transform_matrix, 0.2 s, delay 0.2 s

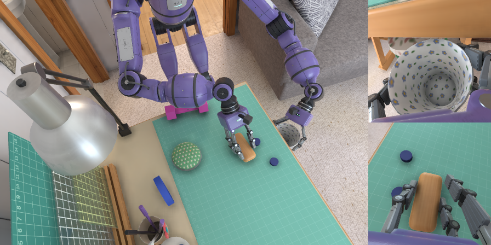R 722 65 871, 62 13 -77, 20 -98 0, 54. L 697 263 718, 48 -68 -56, -85 -51 -11, 108. Camera 1051 -153 1786, -49 3 -87, 27 96 -12
right matrix: 0.757 0.199 0.622 0.722 0.153 -0.980 0.128 0.065 0.635 -0.002 -0.773 0.871; gripper: 0.054
left matrix: 0.216 -0.851 0.478 0.697 -0.527 -0.514 -0.677 0.263 0.822 -0.106 -0.559 0.718; gripper: 0.108

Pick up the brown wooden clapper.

right matrix: 0.751 0.207 0.627 0.728 0.156 -0.978 0.135 0.069 0.641 -0.003 -0.768 0.866; gripper: 0.044
left matrix: 0.216 -0.851 0.478 0.696 -0.527 -0.514 -0.677 0.263 0.822 -0.106 -0.559 0.719; gripper: 0.083
